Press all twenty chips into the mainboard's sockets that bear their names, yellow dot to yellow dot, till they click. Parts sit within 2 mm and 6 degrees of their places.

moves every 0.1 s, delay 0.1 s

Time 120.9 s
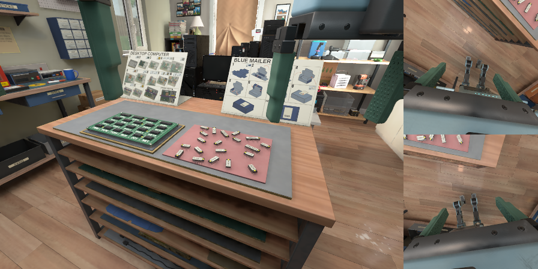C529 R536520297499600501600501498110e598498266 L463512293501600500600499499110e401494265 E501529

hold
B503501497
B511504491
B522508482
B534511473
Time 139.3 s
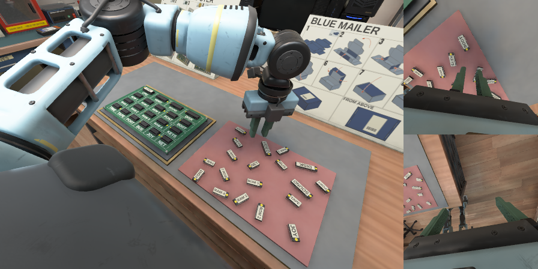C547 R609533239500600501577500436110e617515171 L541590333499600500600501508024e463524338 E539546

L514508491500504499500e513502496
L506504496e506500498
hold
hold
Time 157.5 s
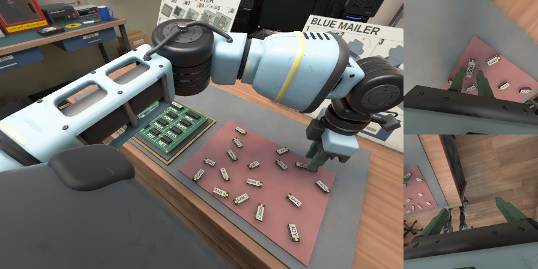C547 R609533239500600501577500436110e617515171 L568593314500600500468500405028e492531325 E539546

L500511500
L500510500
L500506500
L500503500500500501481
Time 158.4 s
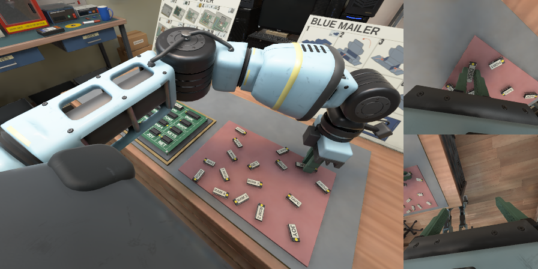C547 R609533239500600501577500436110e617515171 L568598314500600500468500405015e493534324 E539546

L499485501500500500500
L495480503500495500500
L490478506500490500500e488484506
L481482512500481500500e481483510
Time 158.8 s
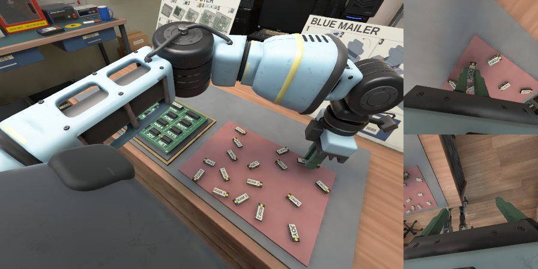C547 R609533239500600501577500436110e617515171 L568593314500600500470500405015e492532325 E539546

L472486518500471500500
L463492524500462500500
L457497528500455501500
L455499529500452501500e455494518
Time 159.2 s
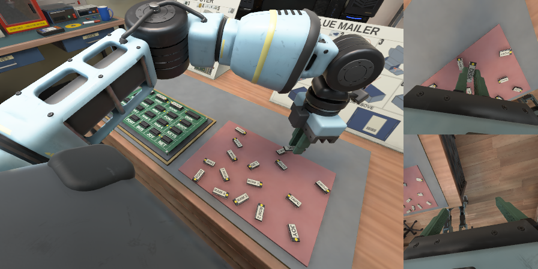C547 R609533239500600501577500436110e617515171 L556586321500600500510500400015e480526331 E539546

L455499529500452500500e453493515
L455500529500452500500e455495512
L454501529500452501500e454496509
L455500529500453501500e455496506
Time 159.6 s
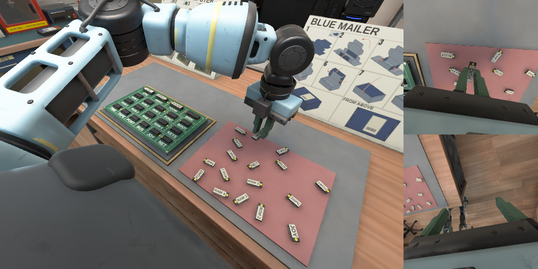C547 R609534239500600501577500436110e617515171 L537586334500600500573500432015e460524338 E539546

L455500529500452500500e456499504
L455500529500452500500e457502502
L455501529500453500500e457501499
L455504529500453501500
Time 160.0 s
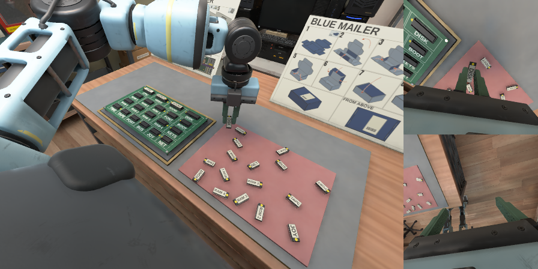C547 R609533239500600501577500436110e617515171 L517586347500600500600500496015e441523340 E539546

L456506528500453501500
L461509526500458500500
L468510521500466500500
L478508514500476501500e485503497
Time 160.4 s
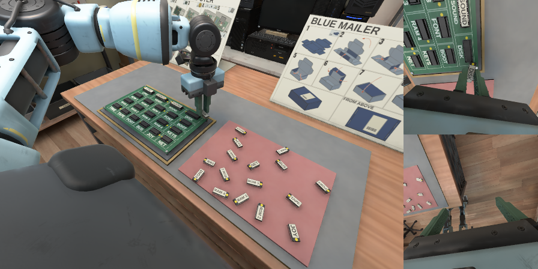C547 R609533239500600501577500436110e617515171 L498588359500600500580501560015e424526339 E539546

L487506509501485501500e492500498
L495503504
L499501501500499500500
hold
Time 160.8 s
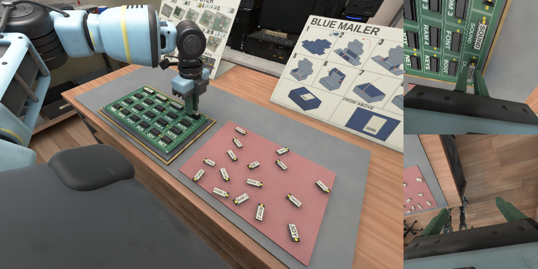C547 R609533239500600501577500436110e617515171 L491592363499600500563501578015e420527338 E539546

L500500500500500500500
L500500500
hold
L500501501
L500502501501500500500
L500505501
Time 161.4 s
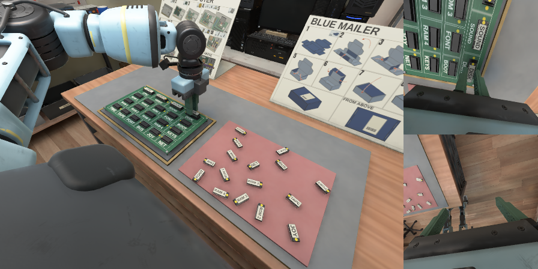C547 R609533239500600501577500436110e617515171 L491592363499600500563501578015e420527338 E539546

L500507500
L500511500
L500514500
L500516500
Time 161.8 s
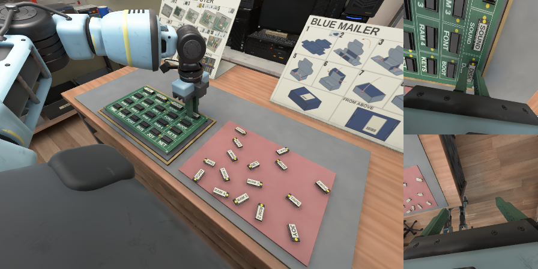C547 R609533239500600501577500436110e617515171 L491594364499600501563500578015e420528339 E539546

L500518500
L500511500
L499502500499500500500
L499500500
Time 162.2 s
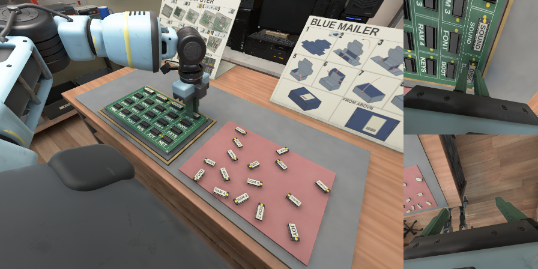C547 R609533239500600501577500436110e617515171 L492595364499600501563500578016e420529339 E539546

L500499500500500500513
L500498500
hold
hold
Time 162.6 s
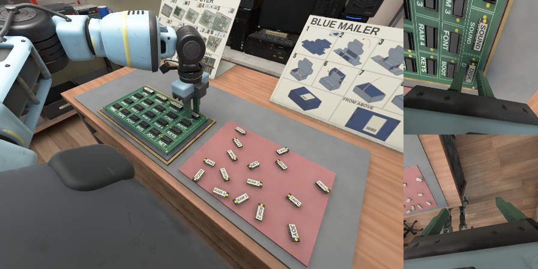C547 R609533239500600501577500436110e617515171 L491594363499600501563499578028e419529338 E539546

hold
hold
L500494500
L500487499
L502484495500502500500e499491498
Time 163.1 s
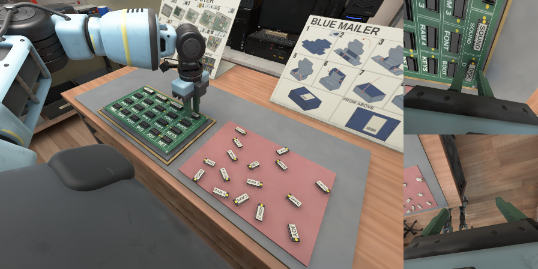C547 R609533239500600501577500436110e617515171 L491592363499600501563500578028e419528338 E539546

L504485489500504500500
L509488478500507500500
L513492467499510500500
L517495457499513500500
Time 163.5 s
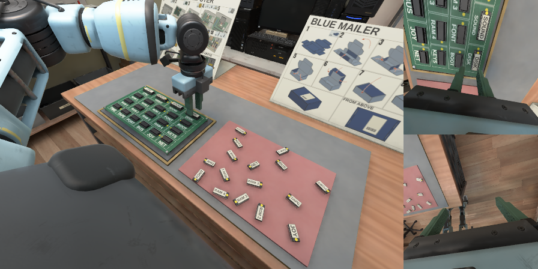C547 R609533239500600501577500436110e617515171 L494587356500600501569499573028e420525338 E539546

L520497450500515500500e516492502
L521500447500516500500e520490502
L522502447499517500500e526490502
L521507447499517500500
